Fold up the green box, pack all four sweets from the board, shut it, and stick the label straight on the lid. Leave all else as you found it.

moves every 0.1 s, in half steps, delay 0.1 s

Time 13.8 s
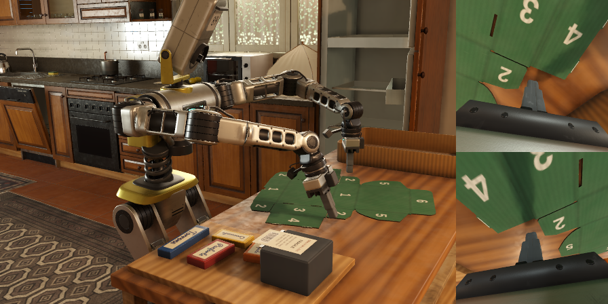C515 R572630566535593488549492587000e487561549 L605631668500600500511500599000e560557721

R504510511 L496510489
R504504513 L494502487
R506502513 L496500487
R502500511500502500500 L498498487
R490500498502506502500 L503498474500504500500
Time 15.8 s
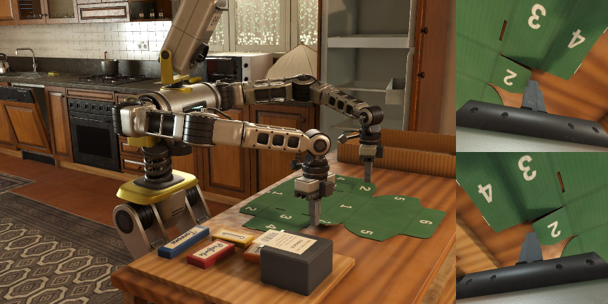C515 R555627551499600499573501568000e485561547 L612627634500600501538499592000e568557688

R498490500507500495500 L500490500493500505500
R489512484512500492500 L513512517488500508500
R487534481514500491500 L513536519486500509500
R495544493514500489500 L505546507486500509500
R505532507 L497532495491500506500
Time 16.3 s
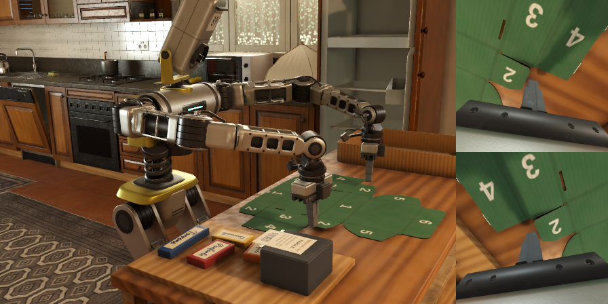C515 R554629550505600507573492568000e481562543 L613629636495600493538509592000e568558691

R509510514505500497500 L491508486
R511482516 L489482484
R511466516 L487464481
R516458523507500495500 L483456474493502505500
R520460531512500492500 L478460469486502509500
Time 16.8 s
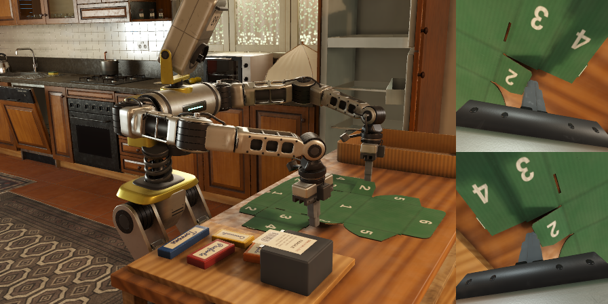C515 R556627552507599509573488568000e481563543 L612627633493599490538511592000e568559691

R520470533516500489500e496490497 L478472467481500515500
R520480531519498485500 L478484469478500516500
R518486524521500486500 L481492472479500514500
R517482526521500486500 L479492471481500515500
R527484538516500489500 L476510467486500511500
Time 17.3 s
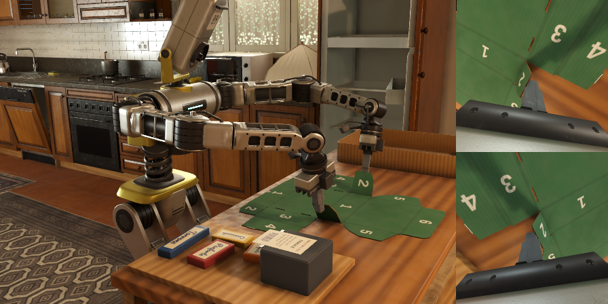C515 R560620559518595525570470565000e479562541 L607620626482595473536532588000e568559692

R535492550512500492500 L476530465491500506500
R538506556502500498500 L483530474
R537522552495500503500 L490524490
R532538543486500509500 L502508500
R524548533481500513500 L507502507
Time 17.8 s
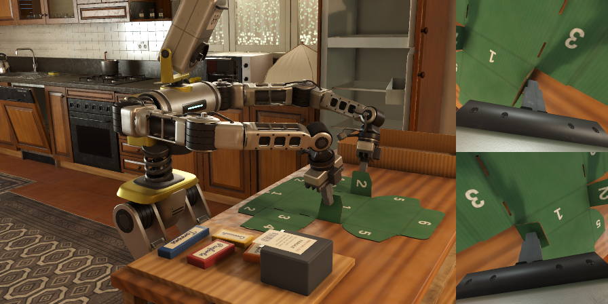C515 R569622572520594529569466563000e485564548 L603626620478592468534538586000e568563691

R514550521481500513500 L505498507
R506544509486500509500 L500494500
R502524502 L489488484
R500510500498500502500 L478488467502500498500
L472504458509500494500
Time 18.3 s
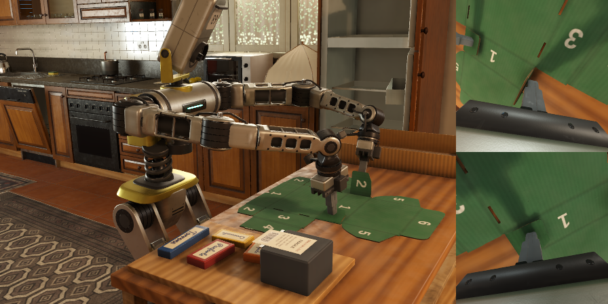C515 R572630576512598517571479567000e494567560 L602624619478592468534538586000e568562691

L470518455517500487500
L476530465519500485500
R498506500 L486528479516500489500
R495488497 L495500497511500494500
R487462495502500498500 L496462509502500498500e500472510
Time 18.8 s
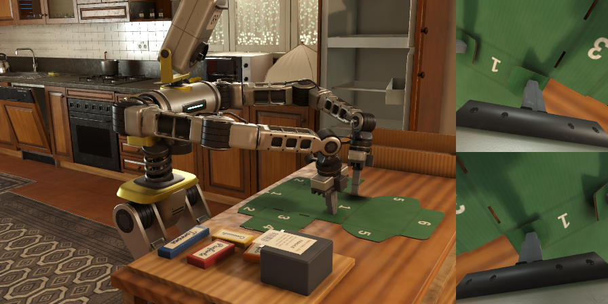C515 R572630575512598517572480567000e494566560 L596628611488598482537521590000e567560682

R477428493505500497500e474456458 L495430524498500502500e500460533
R466410495 L493416535497500504500e496460550
R446420495500500500500 L485428556500500500500e495462566
R421446497495500503500 L475452577505500497500
R405474497493500505500 L468478590507500495500
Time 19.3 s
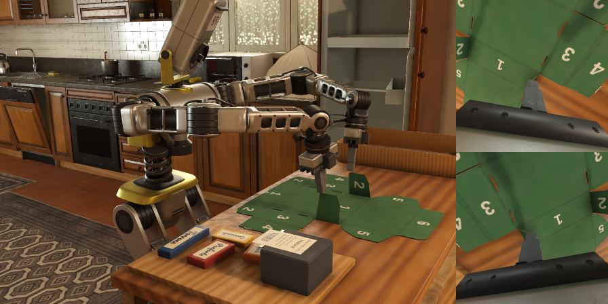C515 R562612574513598518571478567000e487556549 L593612621488598482537521590000e567551692

R398494500493500507500 L467494595509500496500
R396506500492500509500 L465506597511500494500
R396510500490500508500 L463512595511500494500
R397520504490500508500 L461522592509500494500
R401532507490500508500 L462530588509500494500
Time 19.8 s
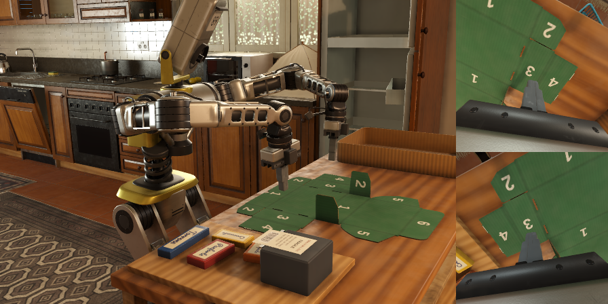C515 R532612574507599509572489568000e466549534 L583612648494599491538511592000e560551720

R406544510490500508500 L461544582511500494500e466518569
R412552511490500508500 L461552576511500494500
R424554514493500507500 L463552566509500496500
R436548512495500507500 L467546555507500497500
R462530507 L482528531505500497500
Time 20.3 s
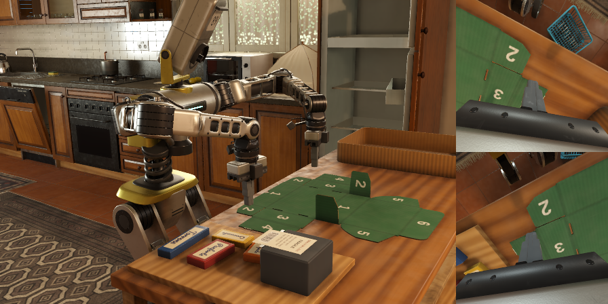C515 R512624577501600501573498568000e459551530 L573624666499600498538502592000e552556734

R487510502498500502500
L500502500
R502500500
R500502502 L498502498
R495516503 L492516490500502502500
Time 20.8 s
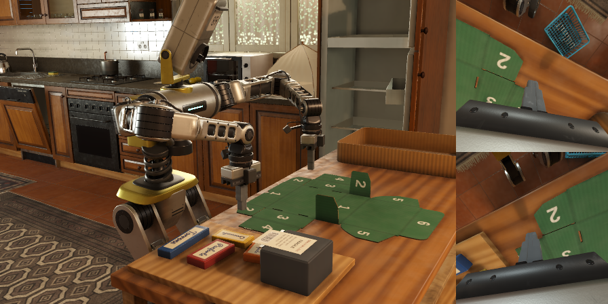C515 R508626578500600500573500568000e458553529 L571626669500600500538500592000e550558736

R493532505e506510501 L483532482
R497532505 L485532483500502500500
R503522507500502500500 L490522488
R506510509 L492510490
R508502512 L492502488
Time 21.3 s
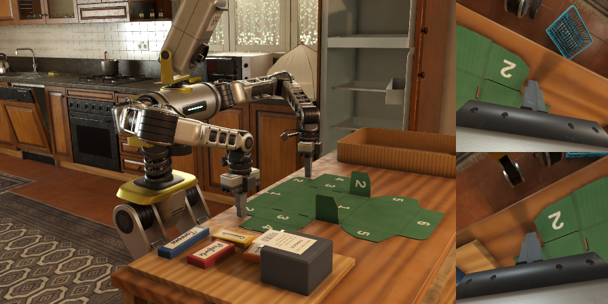C515 R508632579500600500574500568000e460555530 L568632665500600500540500592000e553559733

R510500512 L494498489
R507498507 L496498491
R507492507 L495492493
R507482507 L495482493
R508474510 L494474491
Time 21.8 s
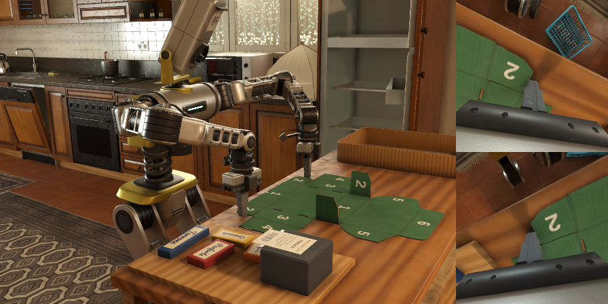C515 R509632580499600499574502568000e463555531 L568632664500600501539499592000e554558732

R510470512 L492470488
R509468514 L491470486
R509470514505500497500 L490472488
R498488498507500495500 L500490502493500505500
R487512481512500492500 L513514519488500508500
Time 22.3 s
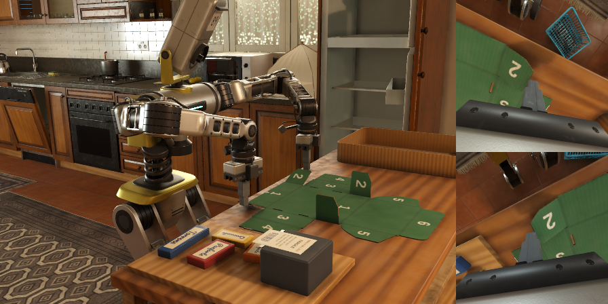C515 R510624582500600500573500568000e463551531 L567624662500600500540500592000e554557732

R487536483514500489500 L513536519486500511500
R495546495514500489500 L505544507486500511500
R505532505509500494500 L495532493e500500498
R512508513 L491510486
R511484514 L489482484
